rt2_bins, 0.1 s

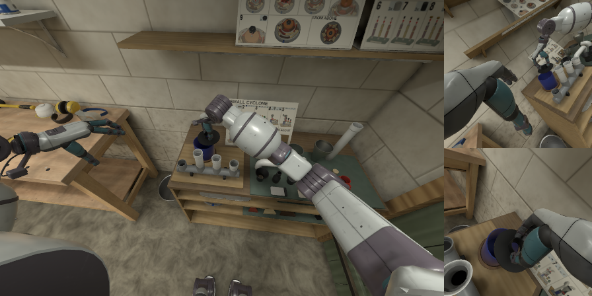R 690 145 202, -1 -1 -100, 88 47 -1, 38, tips 22 29 153, 30 89 155, 6 87 153. L 445 482 335, 36 -20 -91, -79 45 -41, 119, tips 21 14 152, 30 -130 154, 6 -130 154. Base. Camera 121 9 754, 65 7 -75, 11 -99 0

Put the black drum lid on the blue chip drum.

0 129 133 121 129 129 129 205 128 128 128 128 128 128 128 128 128 128 128 128 128 128 128 0 128 128 128 128 128 128 128 128 128 128 128 128
